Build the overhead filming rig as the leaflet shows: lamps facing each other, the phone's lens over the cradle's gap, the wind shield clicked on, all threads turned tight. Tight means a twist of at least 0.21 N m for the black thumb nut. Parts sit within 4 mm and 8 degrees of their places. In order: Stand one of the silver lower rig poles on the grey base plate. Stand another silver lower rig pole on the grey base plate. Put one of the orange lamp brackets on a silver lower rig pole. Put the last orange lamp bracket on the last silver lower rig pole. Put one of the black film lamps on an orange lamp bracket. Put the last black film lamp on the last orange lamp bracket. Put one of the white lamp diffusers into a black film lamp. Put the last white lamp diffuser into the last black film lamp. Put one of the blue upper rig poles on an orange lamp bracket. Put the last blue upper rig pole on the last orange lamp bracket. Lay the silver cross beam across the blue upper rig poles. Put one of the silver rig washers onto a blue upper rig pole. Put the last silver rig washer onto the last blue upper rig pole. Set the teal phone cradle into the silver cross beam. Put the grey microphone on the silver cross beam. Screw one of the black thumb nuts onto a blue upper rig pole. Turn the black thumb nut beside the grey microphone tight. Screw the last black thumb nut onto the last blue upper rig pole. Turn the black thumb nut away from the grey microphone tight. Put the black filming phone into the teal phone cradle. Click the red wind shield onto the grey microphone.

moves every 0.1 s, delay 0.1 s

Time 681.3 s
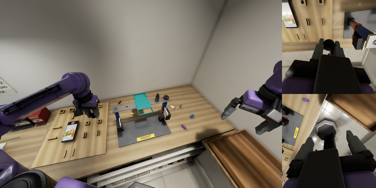C543 R591586297500600500583500445094e626545222 L442613328500600500600500504031e377577279

L547473521501482500500
L546476521500484499500
L543487520500485499500
L537498517500487500500
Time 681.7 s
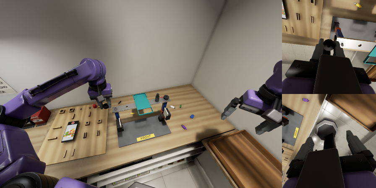C543 R591586297500600500583500445094e626545222 L458605336500600499597500525031e389574296

L524504511501491500500
L511503505
L502501501
hold
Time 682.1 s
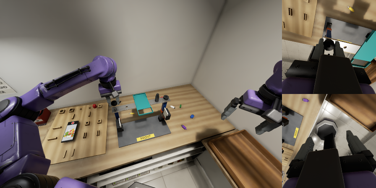C543 R591586297500600500584500445094e626545222 L464605338500600500595500532031e393573300

hold
hold
hold
L502501493e500503500
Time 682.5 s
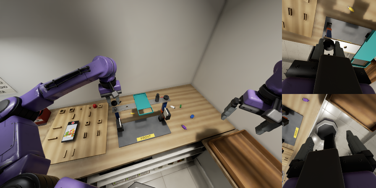C543 R591586297500600500584500445094e626545222 L464605339500600500595500532031e393573300

L504502487
L504503487
L502503493
L501504498
